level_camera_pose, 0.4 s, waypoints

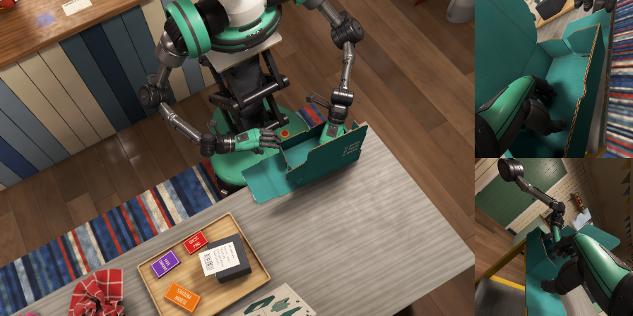R -22 1450 763, 65 76 -5, 74 -61 28, 62, tips 15 8 124, 21 85 125, 4 86 125, -12 86 122, -28 88 109. L 176 1518 771, 0 100 -1, 35 1 94, 52, tips 15 -13 124, 21 -80 126, 4 -81 125, -12 -81 122, -28 -83 109. Base. Camera 2395, -8 89 44, 100 9 0
R494862441565576495574439528062t500500500i500500500m500500500r500500500l500500500 L544879443500600499535501594052t500500500i500500500m500500500r500500500l500500500 B500500500

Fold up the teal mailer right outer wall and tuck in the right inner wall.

R485867445588546486548414516062t500499500 L544882443500600500535500594051t500499500i501499500m500499500r500499500
